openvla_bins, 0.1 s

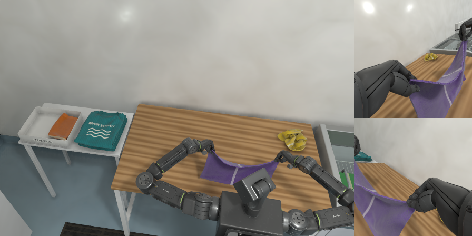R 560 239 1651, -44 49 75, -14 -86 48, 0, tips 11 37 104, 18 39 105, 3 43 107, -11 38 103, -23 40 92. L 207 193 1689, 47 66 59, -52 75 -41, 0, tips 12 -31 105, 18 -41 105, 2 -43 106, -11 -39 102, -24 -40 92. Base. Camera 1651, 3 -69 -72

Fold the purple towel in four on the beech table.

128 128 128 128 128 128 0 128 128 128 128 128 128 128 128 128 128 128 128 128 128 128 128 128 128 128 128 128 0 128 128 128 128 128 128 128 128 128 128 128 128 128 128 128 123 152 129
